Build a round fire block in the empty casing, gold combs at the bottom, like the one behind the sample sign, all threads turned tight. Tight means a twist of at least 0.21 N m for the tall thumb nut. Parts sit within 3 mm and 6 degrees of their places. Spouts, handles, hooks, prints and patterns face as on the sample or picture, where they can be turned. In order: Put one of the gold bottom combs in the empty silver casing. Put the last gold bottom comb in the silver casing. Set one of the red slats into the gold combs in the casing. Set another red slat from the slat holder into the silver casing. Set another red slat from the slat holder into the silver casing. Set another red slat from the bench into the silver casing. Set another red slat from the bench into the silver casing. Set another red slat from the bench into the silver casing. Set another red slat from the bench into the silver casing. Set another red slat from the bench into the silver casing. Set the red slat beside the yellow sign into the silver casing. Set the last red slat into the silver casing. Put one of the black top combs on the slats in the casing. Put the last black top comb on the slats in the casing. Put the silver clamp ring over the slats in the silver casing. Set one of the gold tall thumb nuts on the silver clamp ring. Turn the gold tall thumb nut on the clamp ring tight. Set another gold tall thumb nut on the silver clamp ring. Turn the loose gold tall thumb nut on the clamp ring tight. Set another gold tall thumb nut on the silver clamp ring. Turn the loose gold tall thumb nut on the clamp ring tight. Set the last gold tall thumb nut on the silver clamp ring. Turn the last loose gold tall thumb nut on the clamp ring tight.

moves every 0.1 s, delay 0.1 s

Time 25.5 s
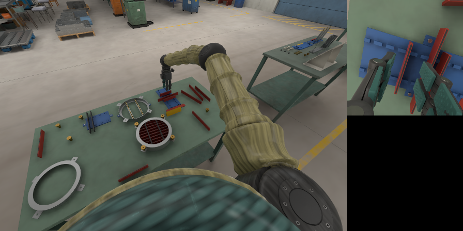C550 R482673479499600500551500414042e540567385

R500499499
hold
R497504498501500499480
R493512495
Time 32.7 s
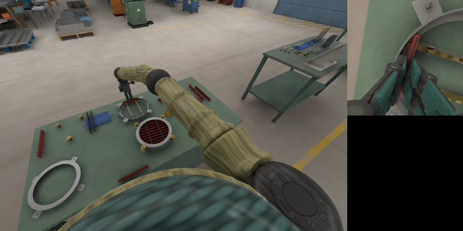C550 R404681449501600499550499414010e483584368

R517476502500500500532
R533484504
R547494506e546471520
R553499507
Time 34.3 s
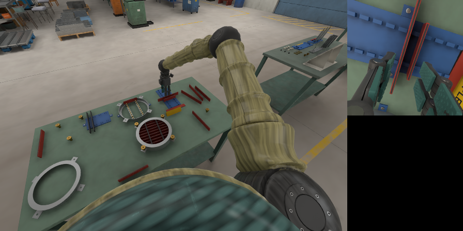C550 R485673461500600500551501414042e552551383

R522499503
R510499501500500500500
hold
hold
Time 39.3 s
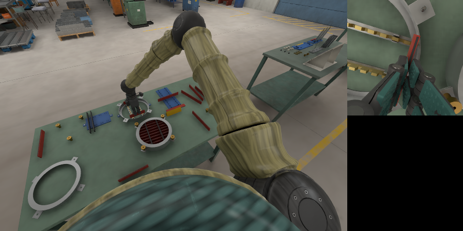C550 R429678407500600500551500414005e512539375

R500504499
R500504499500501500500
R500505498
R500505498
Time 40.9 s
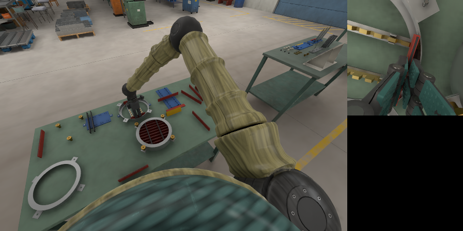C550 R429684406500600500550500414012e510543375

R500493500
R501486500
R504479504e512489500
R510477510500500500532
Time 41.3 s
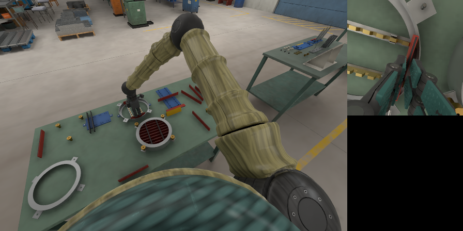C550 R430679407500600500550500414010e512539375

R522485520
R532494530
R537499535
R538499535e532508509
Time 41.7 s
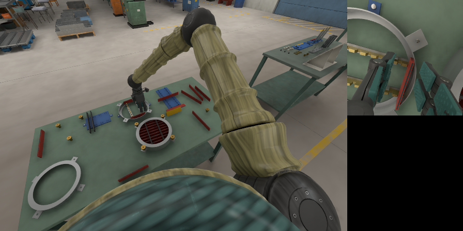C550 R442674419500600500550500414042e524538377

R537499534e531509508
R536499534e528509506
R536499534e526509505
R536499534e525510505
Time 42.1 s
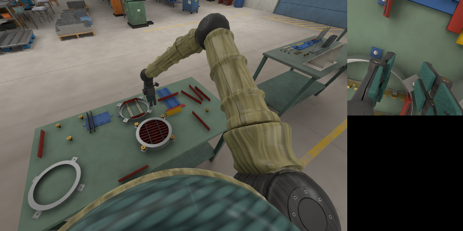C550 R458674435500600500550500414042e537543381

R537499535
R537499535
R536499534
R536499534
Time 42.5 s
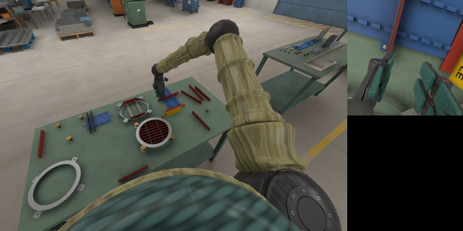C550 R473674449500600500550500414042e544546382

R536499534e520516503
R537498534e518516503
R535499533e513515502
R531499530501499500500
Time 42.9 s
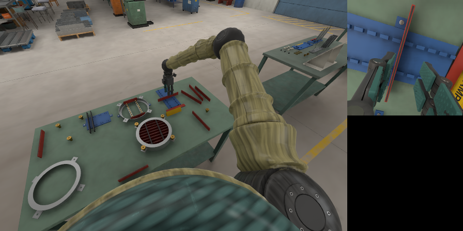C550 R490673466500600500550500414042e553554384

R523499522
R516499514
R507498507
hold
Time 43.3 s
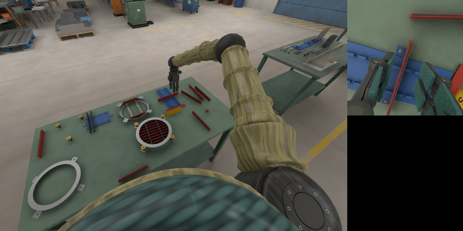C550 R498673473500600500551500414042e556558384

R499500499
hold
hold
hold
R492503495500500500480
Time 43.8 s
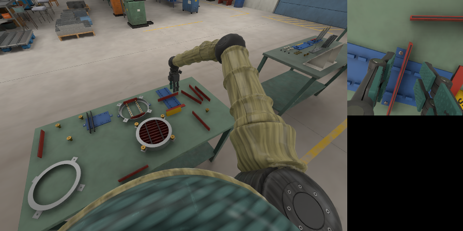C550 R498673473500600501551501414042e556558384

R483507490
R474511485500501500500
R470514483
R477516487
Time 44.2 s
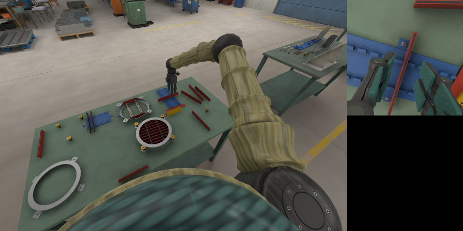C550 R491676469500600500551500414037e552558384

R487517492
R495516496
R499511499e500511502
R500506500
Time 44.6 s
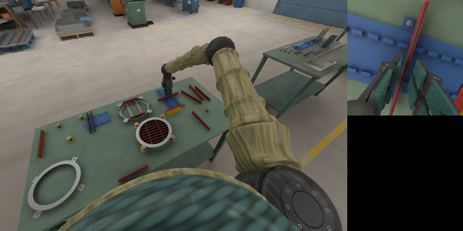C550 R485684465500600500550500414022e547561385

hold
hold
R500499500500500500478
R500499500
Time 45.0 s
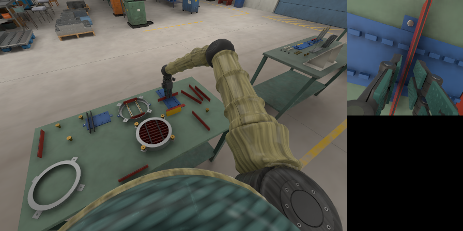C550 R485685465500600500550500414022e547563385

hold
hold
hold
hold
R499492499
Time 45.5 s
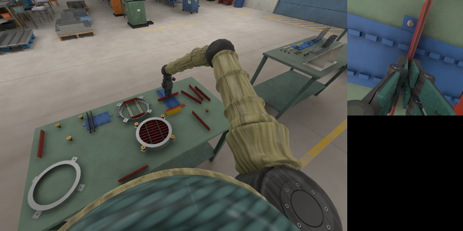C550 R485685465500600500550500414005e547563385

R497485497
R489477491
R481473485
R473468480
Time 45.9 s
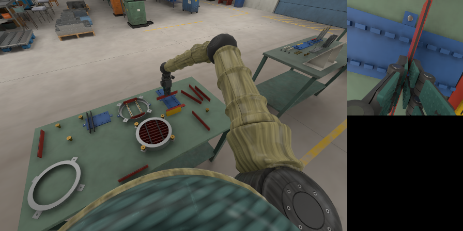C550 R481678463499600501550501414005e547558384

R469468476
R464476472e488478495
R460487468
R459496467
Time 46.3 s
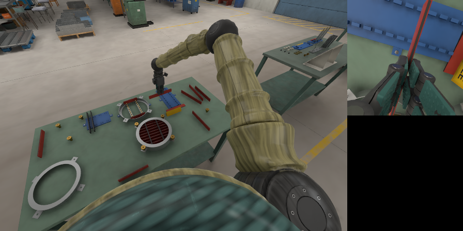C550 R465667450500600501550501414005e541545382

R458499468
R457499467
R458499467e474494495
R458500467e474496495
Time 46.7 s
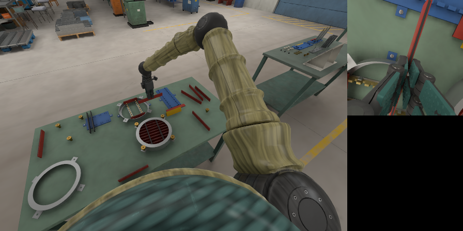C550 R447666435500600500550500414005e529540379

R458500467
R458500468
R461501470
R469509476
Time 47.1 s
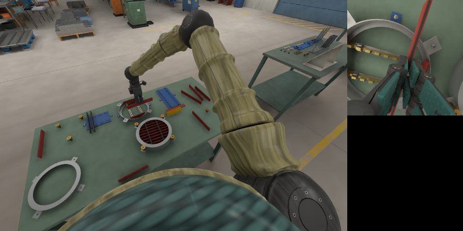C550 R429667421500600500550500414005e516539376

R480518484e483512499
R491523492
R498520498
R500510500
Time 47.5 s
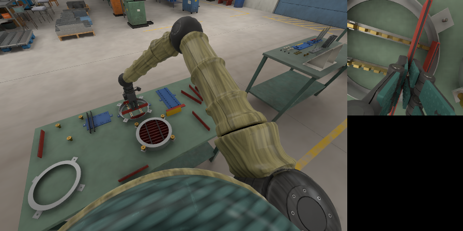C550 R424676416500600500550500414005e510544375

hold
hold
hold
R500500500
R500502500
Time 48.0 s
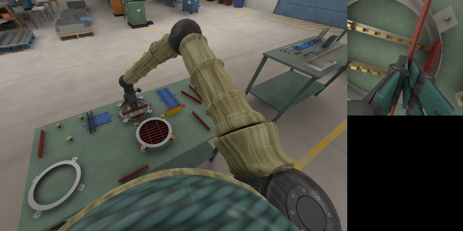C550 R424676416500600500550500414005e510545375

R499504500
R499505500500499500500
R499505500
R500504499
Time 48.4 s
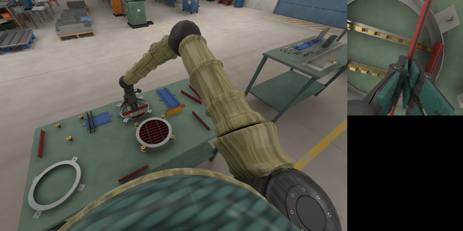C550 R424678417500600500551500414005e509546376

R500504499
R500505499
R501505498
R501505498
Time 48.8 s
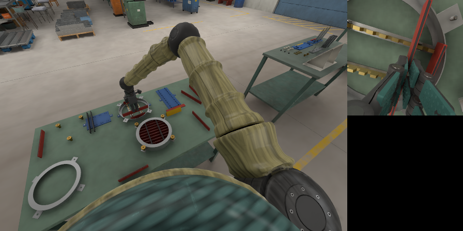C550 R424681416500600500551500414005e508547376

R500504499
R500505499
R500505499
R500505500
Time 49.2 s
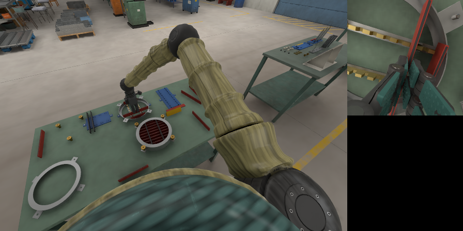C550 R424683416500600500551500414005e508549376

R500504500
hold
hold
hold
